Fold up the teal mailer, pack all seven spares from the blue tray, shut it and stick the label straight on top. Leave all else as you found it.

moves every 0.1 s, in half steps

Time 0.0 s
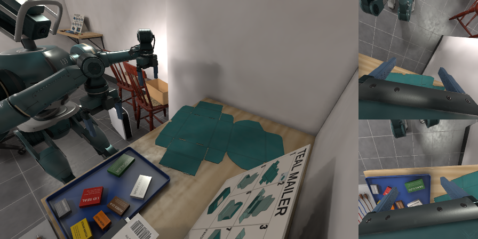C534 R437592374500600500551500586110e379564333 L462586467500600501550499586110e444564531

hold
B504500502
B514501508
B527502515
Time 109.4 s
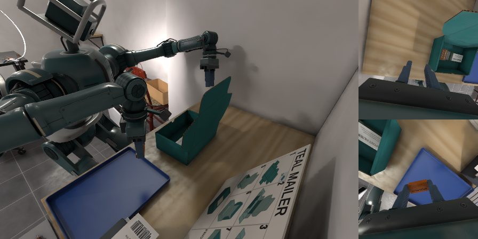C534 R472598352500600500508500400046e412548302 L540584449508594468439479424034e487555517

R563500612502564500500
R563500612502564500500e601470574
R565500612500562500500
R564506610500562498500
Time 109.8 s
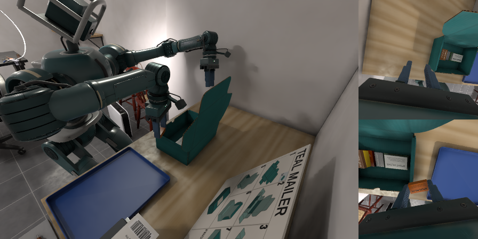C534 R485598376499600500463499407046e434542317 L540584449508594468439479424034e487555517

R558532601501556498500
R547564583501548498500
R530598546501528498500
R513616517
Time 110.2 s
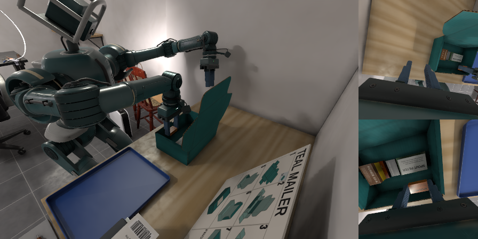C534 R494613391500600500439500421046e447546331 L541584449508594468439479424034e487555517

R502596500500502500500
R499560496
R501530498
R500518498
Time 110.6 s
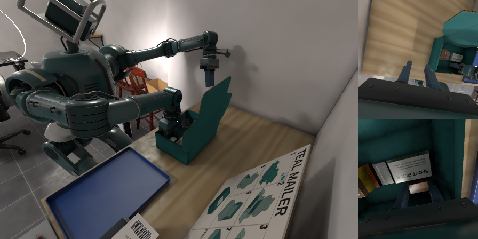C534 R494625391500600500439500421046e449553332 L540584449508594468439479424034e487555517

R500508498
hold
hold
R500500500500500500514
R500500500500500500510
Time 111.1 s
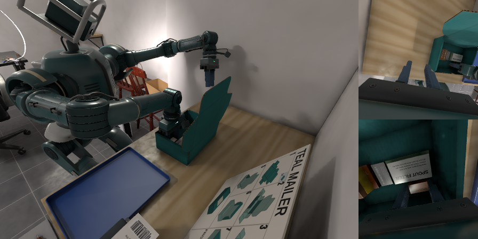C534 R494625390500600500439500421046e449554332 L541584449508594468439479424034e487555517

hold
hold
R500478500 L504498491495506497505
R500440500e491462498 L513494476490518492500
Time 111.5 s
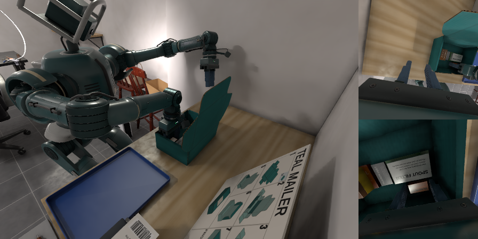C534 R494625390500600500439500421056e449553332 L541584449508594467439479424035e487555517

R500408498500500498480 L518490465484526487497
R499400496500498498500 L521490460482530486500
R498408484501490496500 L519492462482530486500
R497416464499476488500 L520492464483528488507
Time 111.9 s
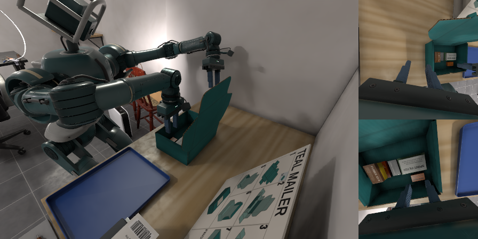C534 R493607390501600500440501420036e446543330 L544582442508589456424477439039e488557514

R494432444500466482500 L519490462483528488500
R491450432499460478500 L518490463483528488500
R492464428498456476500 L518490463482528486500
R493468430498456476500 L517490467483526488500
